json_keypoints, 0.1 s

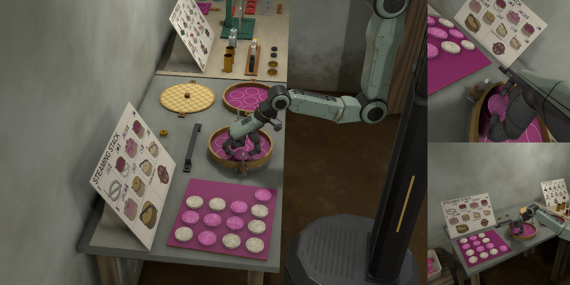R 482 174 38, -1 0 -100, 96 30 -1, 31, tips 21 22 133, 21 90 133, 8 54 76, -14 51 67. Base. Camera 176 1644 1214, 22 -77 -60, -96 -27 0
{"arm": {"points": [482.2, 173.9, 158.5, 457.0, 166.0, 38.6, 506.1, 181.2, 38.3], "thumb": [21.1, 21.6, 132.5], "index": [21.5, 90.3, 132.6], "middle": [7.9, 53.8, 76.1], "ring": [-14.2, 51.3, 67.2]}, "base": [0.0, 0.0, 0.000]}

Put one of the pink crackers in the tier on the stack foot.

{"arm": {"points": [481.7, 173.2, 157.1, 464.2, 167.6, 37.1, 498.9, 178.2, 37.1], "thumb": [21.4, 27.5, 131.7], "index": [22.2, 83.9, 131.3], "middle": [7.9, 53.9, 76.0], "ring": [-14.3, 51.3, 67.1]}}
